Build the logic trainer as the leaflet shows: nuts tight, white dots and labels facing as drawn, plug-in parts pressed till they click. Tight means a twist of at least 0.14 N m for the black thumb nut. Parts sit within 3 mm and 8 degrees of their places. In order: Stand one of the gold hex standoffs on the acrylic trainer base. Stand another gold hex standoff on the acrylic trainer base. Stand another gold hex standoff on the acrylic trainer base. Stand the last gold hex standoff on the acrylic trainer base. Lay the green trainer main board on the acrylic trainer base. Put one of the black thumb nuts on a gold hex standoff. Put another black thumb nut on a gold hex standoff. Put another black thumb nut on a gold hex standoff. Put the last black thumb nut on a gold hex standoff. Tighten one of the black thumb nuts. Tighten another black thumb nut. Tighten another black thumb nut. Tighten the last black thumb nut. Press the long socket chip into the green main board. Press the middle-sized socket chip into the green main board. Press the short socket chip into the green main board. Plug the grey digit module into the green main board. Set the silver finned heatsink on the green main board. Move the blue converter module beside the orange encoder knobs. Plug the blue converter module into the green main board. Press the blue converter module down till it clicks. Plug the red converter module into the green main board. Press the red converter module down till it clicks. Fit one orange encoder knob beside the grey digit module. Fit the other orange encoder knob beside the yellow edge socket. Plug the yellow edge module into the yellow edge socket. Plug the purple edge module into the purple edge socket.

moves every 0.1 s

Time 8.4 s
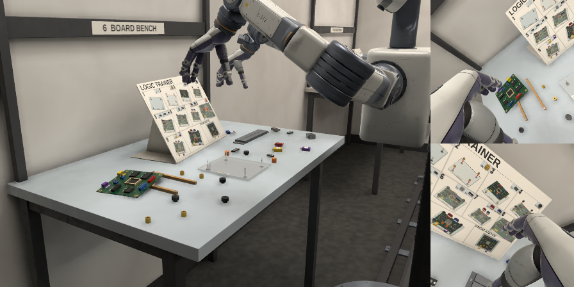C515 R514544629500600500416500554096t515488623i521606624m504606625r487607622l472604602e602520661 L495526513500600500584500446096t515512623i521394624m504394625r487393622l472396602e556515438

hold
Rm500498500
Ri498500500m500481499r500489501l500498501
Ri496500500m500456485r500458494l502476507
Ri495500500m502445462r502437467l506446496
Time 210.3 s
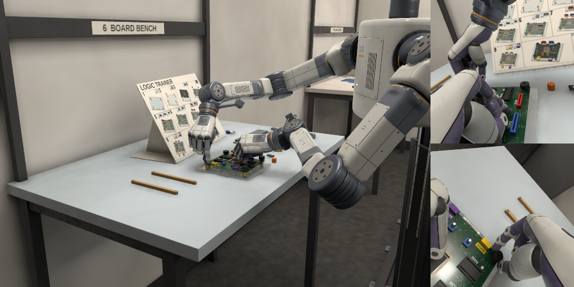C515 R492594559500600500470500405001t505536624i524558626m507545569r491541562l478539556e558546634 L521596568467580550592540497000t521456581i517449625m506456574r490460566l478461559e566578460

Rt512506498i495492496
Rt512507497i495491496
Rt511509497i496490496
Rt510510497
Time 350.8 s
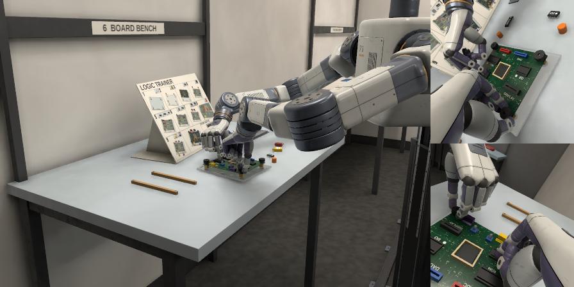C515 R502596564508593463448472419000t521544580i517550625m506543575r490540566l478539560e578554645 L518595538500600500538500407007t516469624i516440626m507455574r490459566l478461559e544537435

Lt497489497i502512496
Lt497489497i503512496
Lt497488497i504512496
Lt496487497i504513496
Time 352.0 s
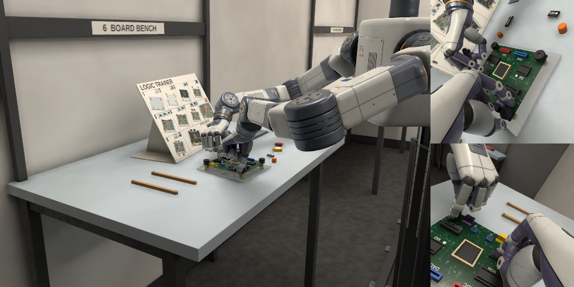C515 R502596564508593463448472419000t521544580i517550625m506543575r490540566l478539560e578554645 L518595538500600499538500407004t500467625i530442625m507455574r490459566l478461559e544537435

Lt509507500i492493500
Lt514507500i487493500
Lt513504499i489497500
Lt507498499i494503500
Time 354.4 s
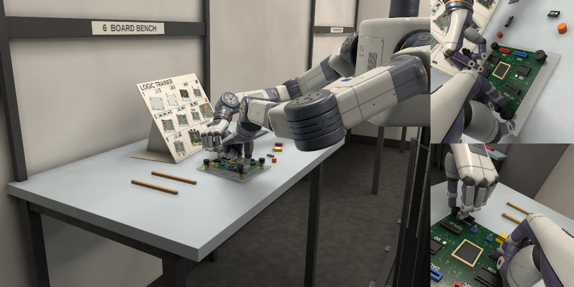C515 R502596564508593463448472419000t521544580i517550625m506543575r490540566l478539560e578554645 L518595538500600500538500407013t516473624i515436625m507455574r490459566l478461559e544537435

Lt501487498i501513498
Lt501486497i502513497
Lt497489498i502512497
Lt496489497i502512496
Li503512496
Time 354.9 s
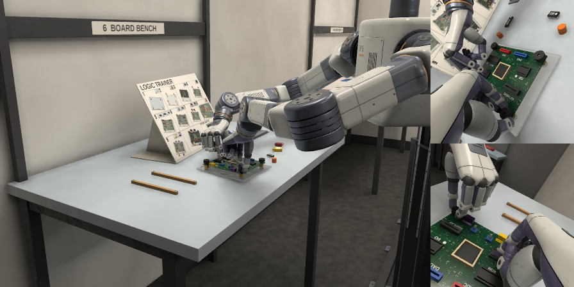C515 R502596564508593463448472419000t521544580i517550625m506543575r490540566l478539560e578554645 L519595538500600500538500407007t515469625i516440626m507455574r490459566l478461559e544537435

Lt496487497i504512496
Lt496486497
Lt496485497i503513496
Li502513496
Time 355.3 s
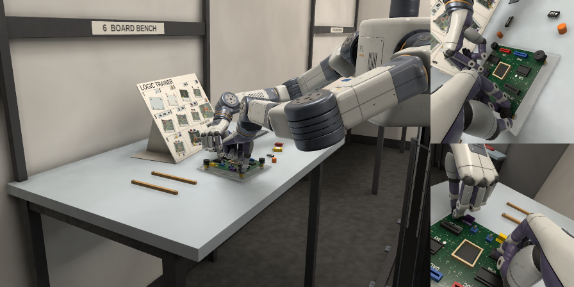C515 R502596564508593464448472419000t521544580i517550625m506543575r490540566l478539560e578554645 L519595538500600500538500407005t512468625i522442626m507455574r490459566l478461559e544537435

Lt497485497i501514496
Lt498485497
Lt497491499i500507498
Lt493496499i503499500
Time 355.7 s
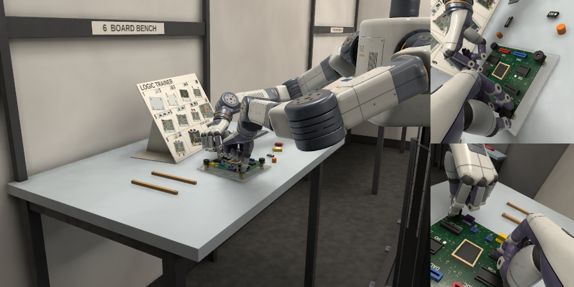C515 R502596564508593464448472419000t521544580i517550625m506543575r490540566l478539560e578554645 L519595538500600499538499407002t509468626i526446625m507455574r490459566l478461559e544537435

Lt489499498i505496500
Lt493501498i503494500
Lt502506499i497492500
Lt510508500i491492500
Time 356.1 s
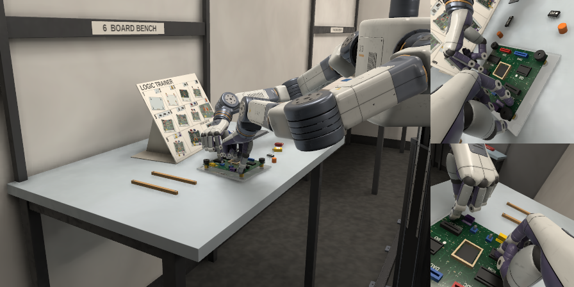C515 R502596564508593463448472419000t521544580i517550625m506543575r490540566l478539560e578554645 L518595538500600499538500407008t503470624i527439625m507455574r490459566l478461559e544537435

Lt513506500i488494500
Lt499499500i501501500
Lt501499500i498499500m500501500
Lt504500500i495498500m499501500r500501500l501500500
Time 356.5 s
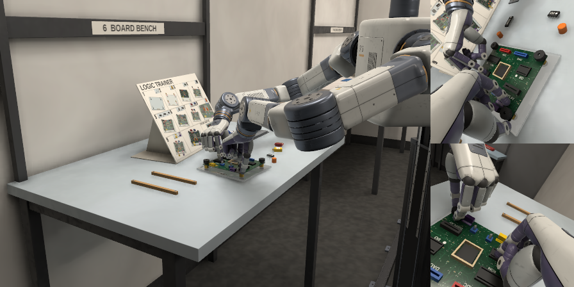C515 R502596564508593463448472419000t521544580i517550625m506543575r490540566l478539560e578554645 L518595538500600500538500407012t509472625i521435625m507456574r490459566l478461559e544537435

hold
L497502500t504502500i496498500
L497503500
Lt500494500i499504500
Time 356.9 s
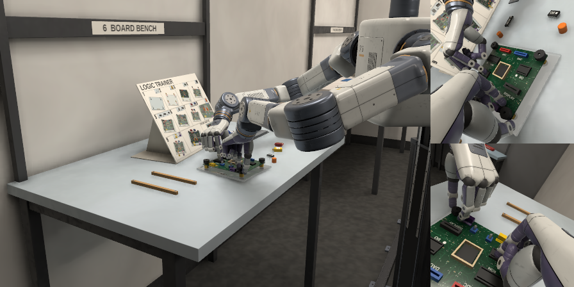C515 R502596564508593463448472419000t521544580i517550625m506543575r490540566l478539560e578554645 L518595538500600500538500407015t515474625i515433625m506456574r490459566l479461559e544537435

hold
Lt500494500i500505500
Lt500500499i501506500
Li501506500
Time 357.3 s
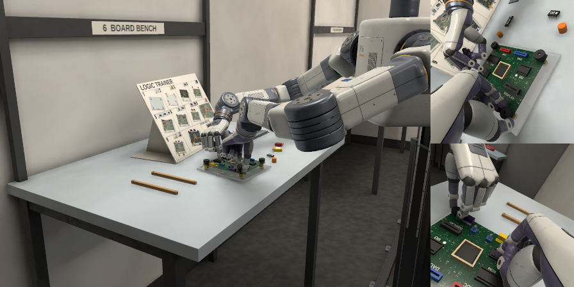C515 R502596564508593464448472419000t521544580i517550625m506543575r490540566l478539560e578554645 L518595538500600500538500407009t515471625i515438626m506457574r490459566l479461559e544537435

Li501506500
L498503500t501487497i501511496m500500499r500500499l500500499
Lt503474492i504522490m500500497r500500497l500500497
Lt504466486i506530484
Lm500500497r500500497l501499497
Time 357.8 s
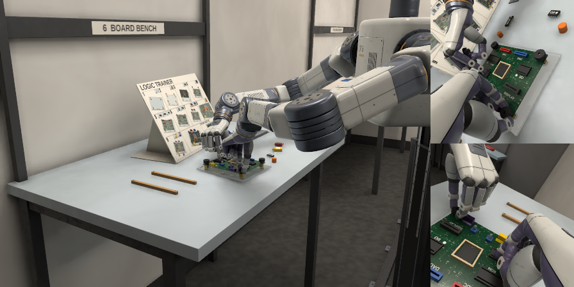C515 R502596564508593463448472419000t521544580i517550625m506543575r490540566l478539560e578554645 L518595538500600500538500407005t515468624i517440625m506456572r490459564l479461557e544537435

Lm500500497r500500497l501499498
Lm500500497l501499498
Lm500500497r500500497l500500498
hold
Lm500500497r500499497l500500498
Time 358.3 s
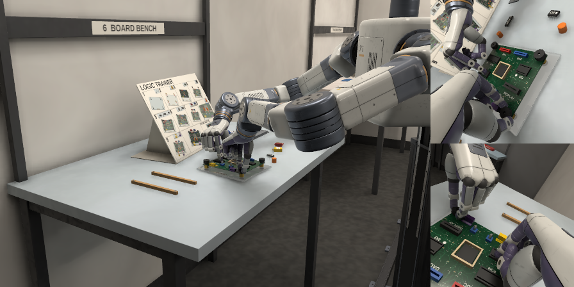C515 R502596564508593463448472419000t521544580i517550625m506543575r490540566l478539560e578554645 L518595538500600500538500407005t515468624i516440625m506456568r490460560l479460553e544537435

hold
Lm500500497r500499498l500499498
hold
Lm500499497r500499498
hold
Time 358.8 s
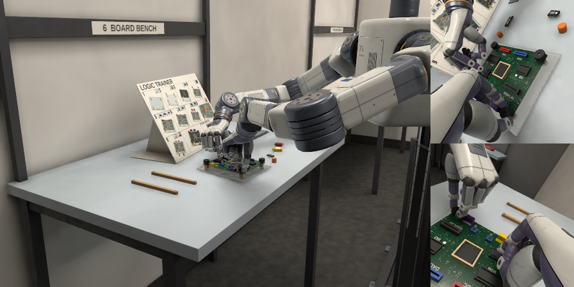C515 R502596564508593463448472419000t521544580i517550625m506543575r490540566l478539560e578554645 L518595538500600500538500407005t515468624i516440625m506455563r490458557l478459551e544537435

hold
hold
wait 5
L497502500500506500500
L497502500500512500500
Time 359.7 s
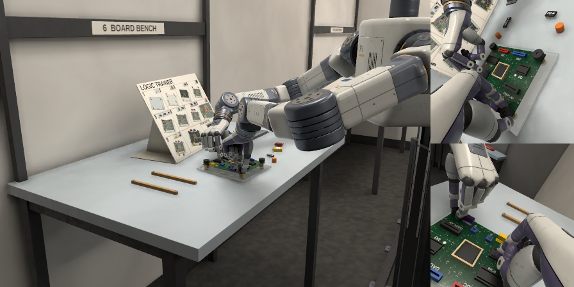C515 R502596564508593463448472419000t521544580i517550625m506543575r490540566l478539560e578554645 L518595538500600500533500406006t515468624i516440625m506455563r490458556l478459551e544537435

L496502500500515500500
L496502500500516500500e496492503
L497502500500517499500
L497502501500516499500
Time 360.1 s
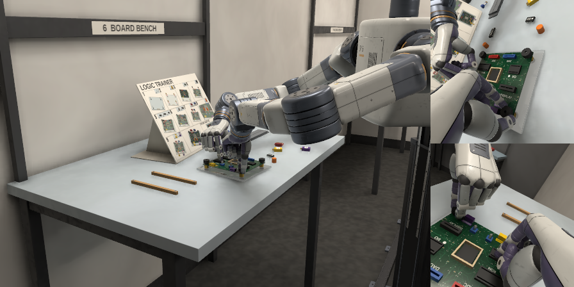C515 R502596564508593463448472419000t521544580i517550625m506543575r490540566l478539560e578554645 L518595538500600500511500401005t519468624i516440625m506455563r490458556l478459551e543534436

L497502501500515499500
L497502500500513500500
L498502500500511500500t498469487r499499500l500499500
L498502501500510499500
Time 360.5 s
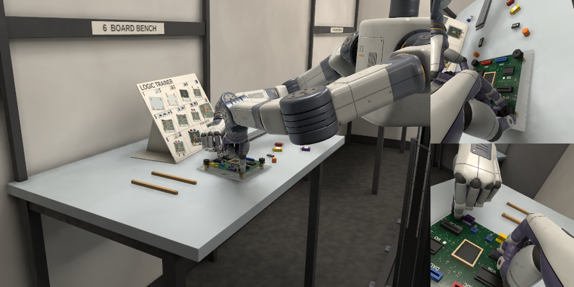C515 R502596564508593463448472419000t521544580i517550625m506543575r490540566l478539560e578554645 L518595538499600500494500400005t520467624i516440625m506455563r490457556l478458551e542535438

L498502501500507499500
L498502500500505500500
L498502500500504500500t496469486i506531484
L498502501500503499500
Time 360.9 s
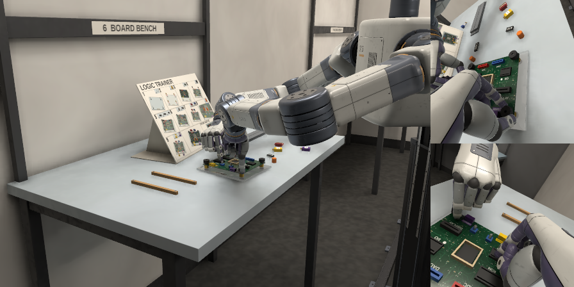C515 R502596564508593463448472419000t521544580i517550625m506543575r490540566l478539560e578554645 L518595538500600500487500401005t520467624i516440625m506455563r489457556l478458551e542536439

L498502501500503499500
L498502500500503500500
L498502500500504500500t495470487
L498502501500504500500
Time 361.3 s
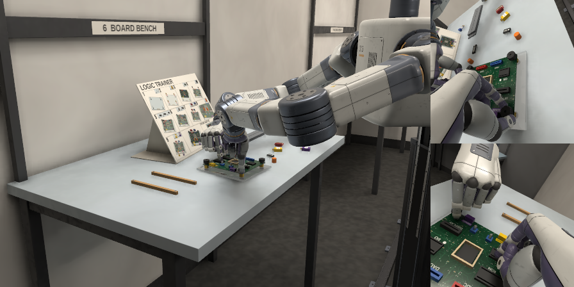C515 R502596564508593463448472419000t521544580i517550625m506543575r490540566l478539560e578554645 L518595538500600500482500402005t519467624i516440625m506455563r489457556l478458551e542536440

L497502501500504499500
L497502501500503499500
L497502500500503500500
Ri497512502 L498502500500503500500t494469487
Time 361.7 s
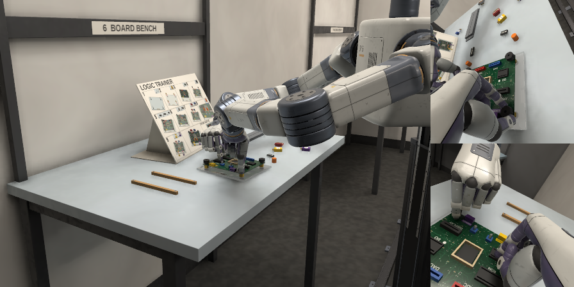C515 R502596564508593463448472419000t521544580i517550625m506543575r490540566l478539560e578554645 L518595538500600500478500402005t519468624i516440625m506455563r489457556l478458551e542537441

L497502500500504500500
L497502501
L497502501500503500500
L497502500500504499500
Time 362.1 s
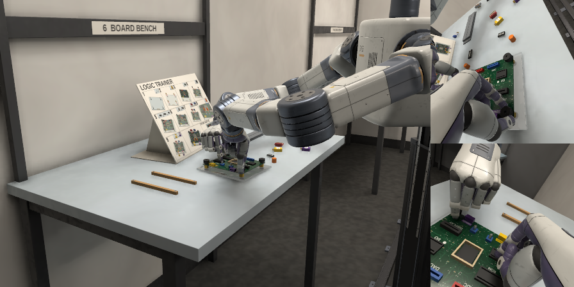C515 R502596564508593464448472419000t521544580i517550625m506543575r490540566l478539560e578554645 L518595538499600500475500403006t517468624i516440625m506455563r489457556l478458551e542537441

L497502500500504499500
L497502501500503500500
L497502501500503500500e498497503
L497502501500504500500
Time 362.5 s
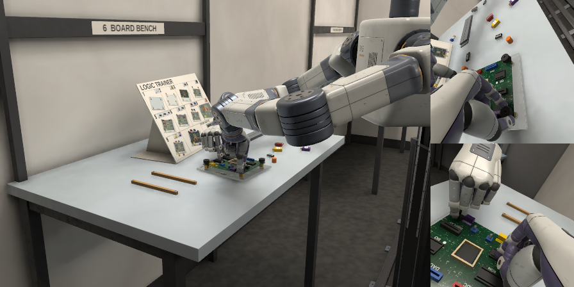C515 R502596564508593464448472419000t521544580i517550625m506543575r490540566l478539560e578554645 L518595538500600500470500404006t517468625i516440625m506455563r489457556l478458551e541537442

L497502501500504499500
L497502500500504499500
L497502500500503500500t495469486i506532483
L497502501500504500500
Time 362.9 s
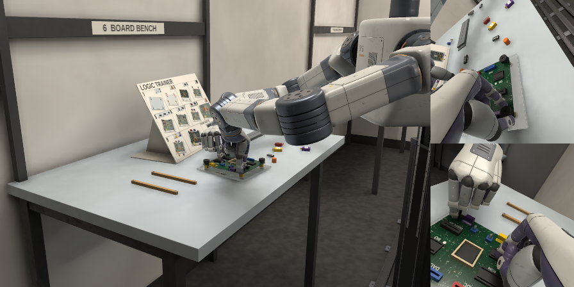C515 R502596564508593463448472419000t521544580i517550625m506543575r490540566l478539560e578554645 L518595538500600500466500406006t517468624i516440625m506455563r489457556l478458551e541537443

L497502501500506500500
L497502501500508499500
L498502500500498499500
Lt505475489
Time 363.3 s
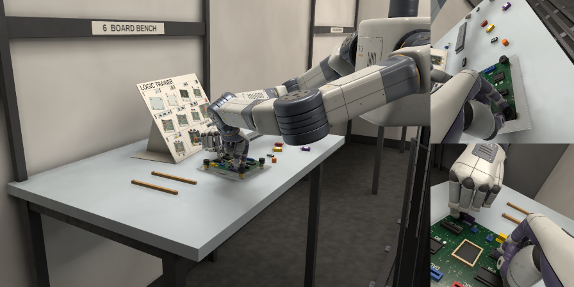C515 R503596564508593463448472419000t521544580i517550625m506543575r490540566l478539560e578554645 L517595539500600501464501407000t506458620i517444624m506455562r489457556l478458551e541537445

Lt512479491i505526487
Ri498511502 Lt512480491i505526486
hold
L500498497
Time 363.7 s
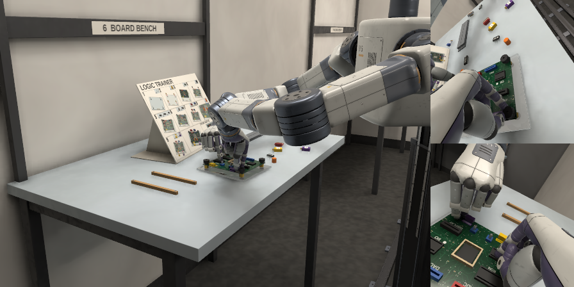C515 R502596564508593463448472419000t521544580i517550625m506543575r490540566l478539560e578554645 L517595539500600501465501406000t506457620i516444624m506455562r489457556l478458551e541537444

L500493497
L500488497
L500485497
L500487497t509488494i504520489m500500501l500501500
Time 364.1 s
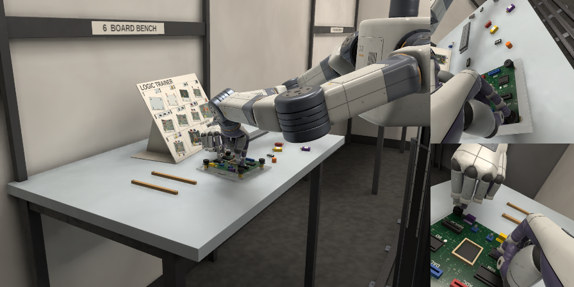C515 R502596564508593463448472419000t521544580i517551625m506543575r490540566l478539560e578554645 L518591538500600501465500406000t508450618i519457619m506455562r489457556l478458551e541535443

L499495499t507502501i500500499m500502503r500500502l500501501
Ri498510502 L498500501t504518506i497480507m500500506r501502506l501501504
Lt503525507i496473508m500501506r501503508l501502505
Ri498509501 Lr500502506
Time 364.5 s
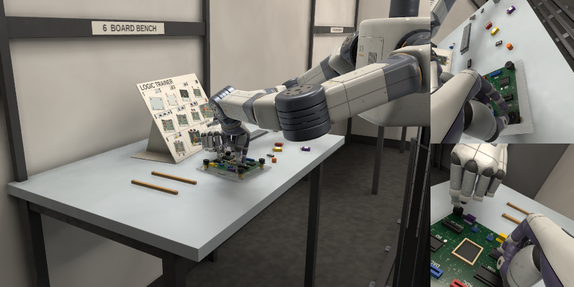C515 R502596564508593463448472419000t521544580i517551625m506543575r490540566l478539560e578554645 L518590538500600501465500406005t511467623i516438624m506456569r490460563l478460555e540534443

Lt505513503m500500502r500501504
Lm500500502l500500502
Lm500500502
Lm500500502
Lm500500502l500500502
Ri498508501 Lm500500502
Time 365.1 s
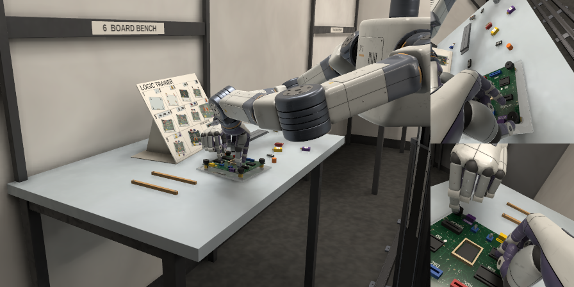C515 R502596564508593463448472419000t521544580i517551625m506543575r490540566l478539560e578554645 L518590538500600501465500406016t515475624i515431625m506457572r490460566l478460559e540534443

Lm500500502
Ll501500501
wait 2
L497502500500493500500
L497503500500487500500
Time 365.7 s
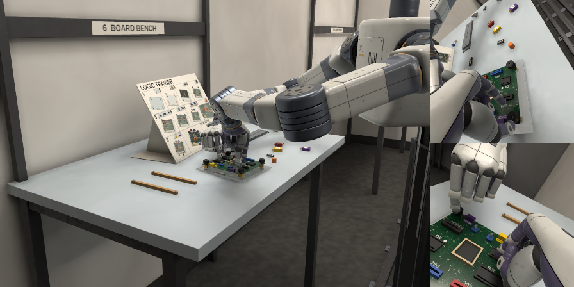C515 R502596564508593463448472419000t521544580i517550625m506543575r490540566l478539560e578554645 L518590538500600501471500404016t515475624i515431625m506457574r490460566l479461560e541534442

L497503499500484500500e502494489
L497503499500484500500
Ri498508501 L497503499500483500500
L497504499500483499500
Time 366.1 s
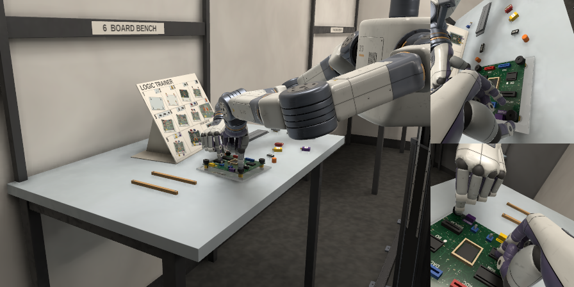C515 R502596564508593463448472419000t521544580i517550625m506543575r490540566l478539560e578554645 L518591537500600500494500400016t515475624i515431625m506457574r490460566l479461560e542532438

L497506499500484500500
Ri498507501 L497508500499486500500
L498512500499491500500
L497513500
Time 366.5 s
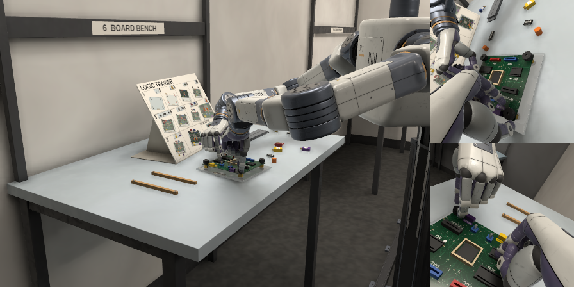C515 R502596564508593463448472419000t521544580i517550625m506543575r490540566l478539560e578554645 L517594537499600500510500400016t515475624i515431625m506457574r490460566l479461560e542532436

L498511500
hold
hold
Lt500494500i500505500
hold
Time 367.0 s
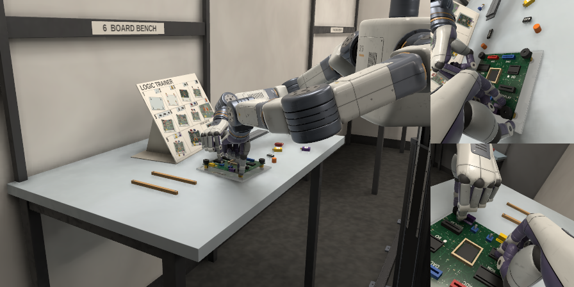C515 R502596564508593463448472419000t521544580i517550625m506543575r490540566l478539560e578554644 L517595537499600500510500400015t515474625i515432626m506457574r490460566l479461560e543534436

Lt500495500i500505500
Lt500495500i500506500
Lt500501500i500506500
Li501506500
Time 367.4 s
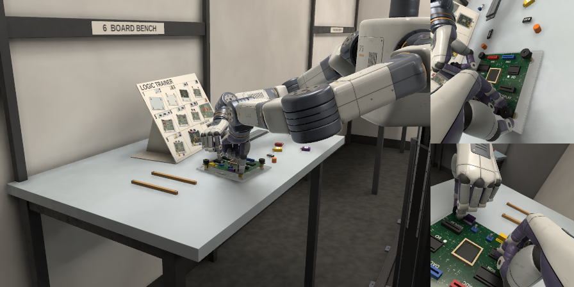C515 R502596564508593463448472419000t521544580i517550625m506543575r490540566l478539560e578554644 L517595537499600500510500400008t515470625i515438626m506457574r490460566l479461560e543534436

Lt501491498i501507498l500500499
Lt502479493i503519492m500500498r500499498l500500498
Lt504468488i506529486m500500497r500500497l500500497
Lt504467486i506531484m500500497r500500497
Lm500500497r500500497l501500497
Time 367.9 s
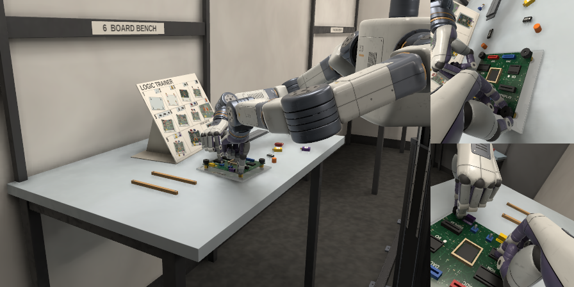C515 R502596564508593463448472419000t521544580i517550625m506543575r490540566l478539560e578554644 L517595537499600500510500400005t515468624i516440625m506456571r490460563l479460557e543534436

Lm500500497r500500497
Lm500500497r500500497l501499498
Li506530485m500500497r500500497l500500498
hold
Ri498508501 Lm500500497r500499497l500500498
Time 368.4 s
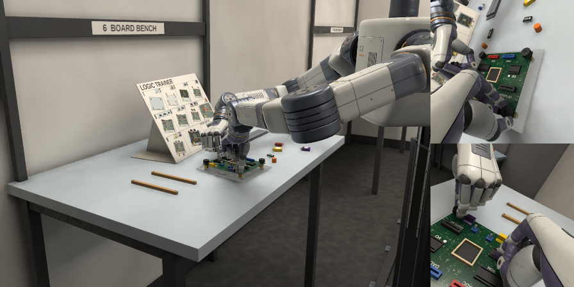C515 R502596564508593463448472419000t521544580i517550625m506543575r490540566l478539560e578554644 L517595537499600500510500401005t515467624i516440625m507456567r491460559l479460554e543534436

hold
Lm500500497l500499498
hold
Lm500499498r499499499l500499499
hold
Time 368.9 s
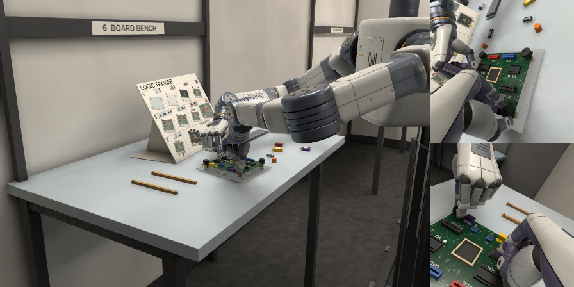C515 R502596564508593463448472419000t521544580i517550625m506543575r490540566l478539560e578554644 L517595537499600500510500401005t515467624i516440625m507455563r490458556l478459551e543534436

hold
Lr500498499
hold
Ri498508502
hold
Ri498508501
Ri499506501
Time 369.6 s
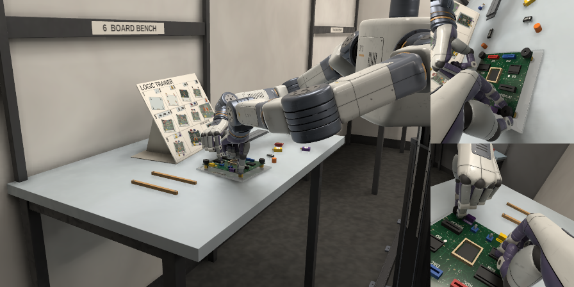C515 R503596564508593463448472419000t521544580i517551626m506543575r490540566l478539560e578554645 L517595537499600500510500401005t515467624i516440625m507455563r490457555l478459551e543534436

hold
hold
hold
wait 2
L499501501500506499500
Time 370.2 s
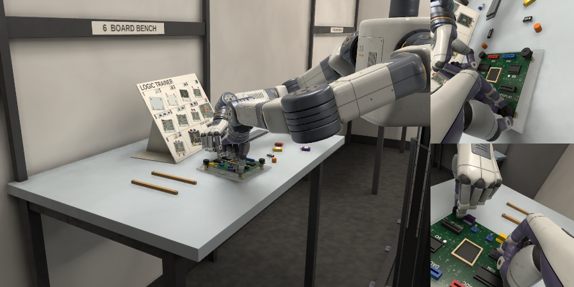C515 R502596564508593463448472419000t521544580i517550625m506543575r490540566l478539560e578554645 L517595537499600500510500401005t515467624i516440625m507455563r490457555l478459551e543534436

L499501501500511499500
Ri498508501 L498502501500515499500
L498501501500517500500
L499501501500517500500
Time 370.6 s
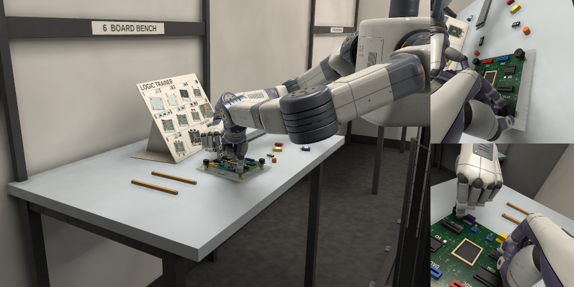C515 R502596564508593463448472419000t521544580i517550625m506543575r490540566l478539560e578554645 L517595537499600500492500400005t517467624i515440625m507455563r490457555l478459551e542535438

L499502501500517499500e497501509
L497502501500515499500
L497501501500513499500
L498501501500511500500
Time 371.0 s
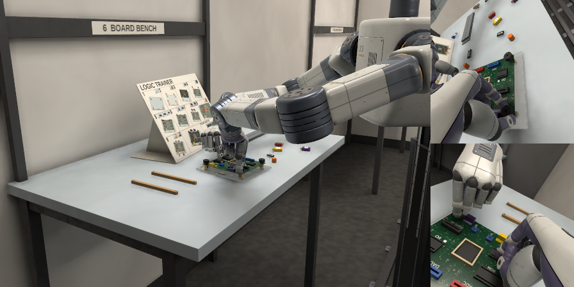C515 R502596564508593463448472419000t521544580i517550625m506543575r490540566l478539560e578554645 L517595537500600500471500404005t520467624i516440625m507455563r490457555l478459551e541535442

L498502501500510500500t498469486
L498502501500510500500
L498501501500510499500
L499501501500510499500t495469486
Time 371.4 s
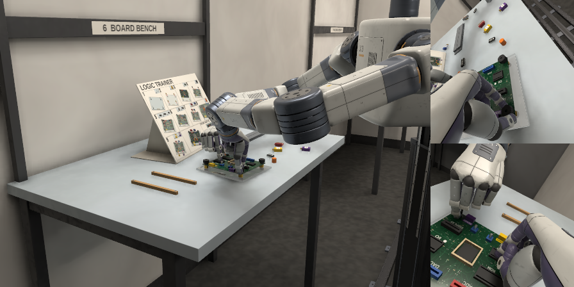C515 R502596564508593463448472419000t521544580i517550625m506543575r490540566l478539560e578554645 L517595537499600500458500409005t521467624i515440625m507455563r490457555l478459551e540536445

L499501501500509500500
L499501501500507500500
L499501500499505499500t493469486
L498502500499504499500
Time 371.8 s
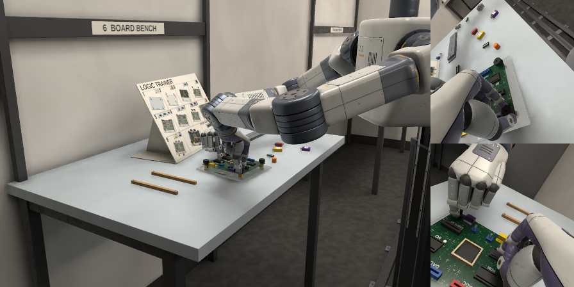C515 R502596564508593463448472419000t521544580i517550625m506543575r490540566l478539560e578554645 L517595537500600500450500414005t521467624i515440625m507455563r490457555l478459551e540537447

L498502500500503500500
L498501500500500500500
Lt492469486i506531485
hold
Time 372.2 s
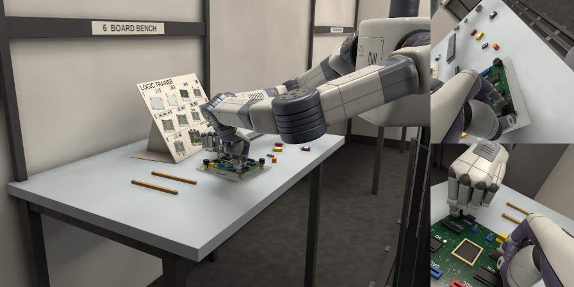C515 R502596564508593463448472419000t521544580i517550625m506543575r490540566l478539560e578554645 L517595537500600500449500414005t521467624i515440625m507455563r490457555l478459551e540537447

hold
Lt491470486i506532484
Lt494471487i506530485
Lt496486495i503515494
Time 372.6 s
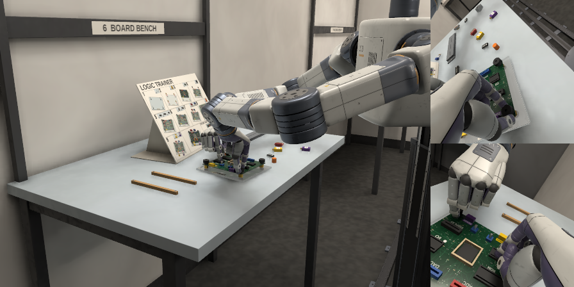C515 R502596564508593463448472419000t521544580i517550625m506543575r490540566l478539560e578554645 L516595537499600501449500414004t514466624i515440625m507455563r490457555l478459551e540537447

Lt506501500i500499500
Lt508507502i500496501
Lt507507501i499495500
Lt505508501i499493500m500501503r500502502l500501502
